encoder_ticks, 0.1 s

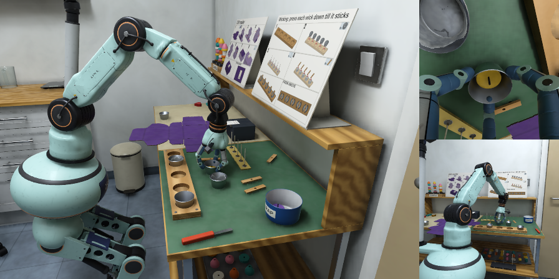R joints 24 29 92 13 57 -151, 447 -175 33, -9 15 -98, -49 85 18, 50, tips 0 -31 147, 29 17 148, -29 17 147. Torso joints 152. Base. Camera 249 -1063 503, 19 91 -38, 98 -21 -1
2319,2379,3098,2191,2700,328,50,0,-31,147,29,17,148,-29,17,147,152,0,0,2048

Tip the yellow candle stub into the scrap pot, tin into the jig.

2319,2378,3099,2191,2699,328,34,0,-29,146,24,14,146,-26,14,145,152,0,0,2048
